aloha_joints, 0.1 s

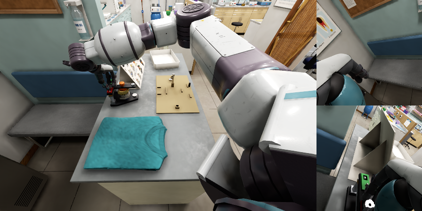R joints 122 43 -109 98 62 -94 119, 787 -288 140, 1 0 -100, 45 -89 1, 13, tips 22 42 153, 34 74 155, 9 76 154. L joints 106 38 -45 106 61 -111 48, 722 175 465, 0 0 -100, -100 0 0, 119, tips 22 14 152, 30 -130 154, 6 -130 154. Torso joints 485. Base. Head -47 45. Camera 169 -59 570, 48 -51 -71, -73 -68 0
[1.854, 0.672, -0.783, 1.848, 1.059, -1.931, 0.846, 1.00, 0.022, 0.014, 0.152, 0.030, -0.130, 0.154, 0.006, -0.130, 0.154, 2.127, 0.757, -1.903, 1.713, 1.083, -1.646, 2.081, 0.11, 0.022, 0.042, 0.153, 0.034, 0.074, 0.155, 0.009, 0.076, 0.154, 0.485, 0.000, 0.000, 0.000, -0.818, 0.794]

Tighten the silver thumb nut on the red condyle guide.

[1.854, 0.672, -0.782, 1.848, 1.059, -1.930, 0.847, 1.00, 0.022, 0.014, 0.152, 0.030, -0.130, 0.154, 0.006, -0.130, 0.154, 2.128, 0.751, -1.905, 1.709, 1.083, -1.658, 2.083, 0.00, 0.023, 0.059, 0.147, 0.032, 0.064, 0.152, 0.008, 0.068, 0.150, 0.485, 0.000, 0.000, 0.000, -0.817, 0.793]
